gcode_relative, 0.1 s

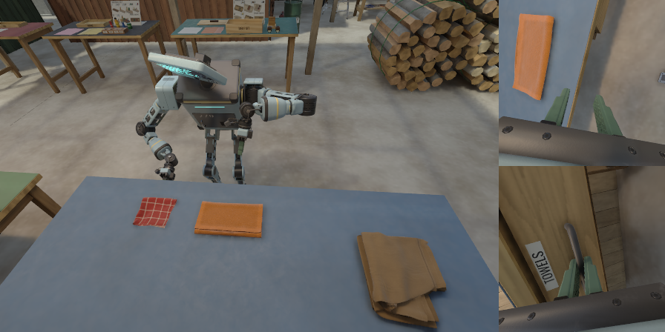R 506 -276 683, 96 -1 -27, -27 1 -96, 10. L 450 201 962, 43 -15 -89, -90 0 -43, 39. Base. Camera 1295 338 1736, -69 -8 -72, -8 100 -4

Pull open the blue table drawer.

T1 G91 G1 X-6.0 Y0.4 Z0.0 A0.0 B0.0 C0.0 S0.3
